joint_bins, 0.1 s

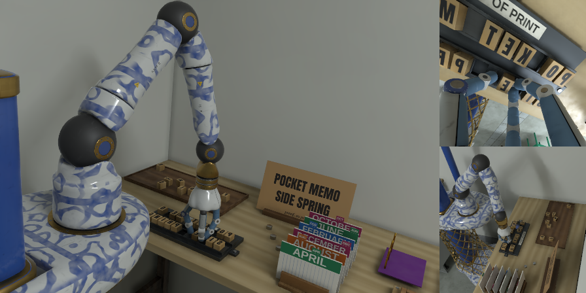R joints 6 38 -14 132 38 14 37, 372 -106 36, 0 0 -100, -2 -100 0, 21, tips 0 -36 147, 8 6 147, -8 5 146. Torso joints 590. Base. Camera -483 -601 611, 84 46 -30, 51 -86 10

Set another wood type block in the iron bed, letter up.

127 127 127 128 127 129 129 37 128 128 128 128 128 128 128 128 128 128 128 128 128
